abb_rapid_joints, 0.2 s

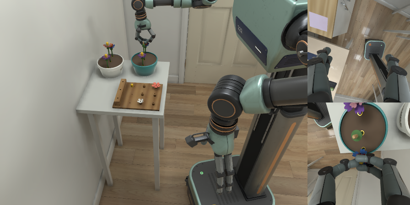R joints 6 57 78 58 -97 12, 396 -575 150, -12 5 -99, 92 -36 -13, 0, tips 0 -8 129, 12 1 128, -12 2 128. L joints -14 120 130 -76 60 -50, 371 361 336, 0 0 -100, 0 -100 0, 126, tips 0 75 145, 12 -74 147, -12 -74 147. Torso joints 844. Base. Camera 586 713 931, -12 -71 -69, -98 19 -2
T_ROB_R: MoveAbsJ [5.6,57.3,78.3,58.4,-96.6,11.8], vmax, fine, tool0;
T_ROB_R: g_MoveTo 0.0;
T_ROB_R: Set_thumb [0.0,-7.7,129.1];
T_ROB_R: Set_index [11.5,1.3,127.8];
T_ROB_R: Set_middle [-11.5,1.5,128.1];
T_ROB_L: MoveAbsJ [-14.0,119.8,129.8,-75.5,60.4,-50.4], vmax, fine, tool0;
T_ROB_L: g_MoveTo 126.1;
T_ROB_L: Set_thumb [0.0,75.1,145.4];
T_ROB_L: Set_index [11.5,-74.1,146.5];
T_ROB_L: Set_middle [-11.5,-74.1,146.5];
Set_torso [843.9];
Set_base [0.0,0.0,0.0];

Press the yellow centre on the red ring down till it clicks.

T_ROB_R: MoveAbsJ [5.7,57.2,77.8,58.8,-96.8,14.3], vmax, fine, tool0;
T_ROB_R: g_MoveTo 0.1;
T_ROB_R: Set_thumb [0.0,-6.6,128.5];
T_ROB_R: Set_index [11.5,3.5,129.4];
T_ROB_R: Set_middle [-11.5,2.5,129.6];
T_ROB_L: MoveAbsJ [-13.9,119.9,129.8,-75.5,60.4,-50.3], vmax, fine, tool0;
Set_base [-0.1,0.0,0.0];
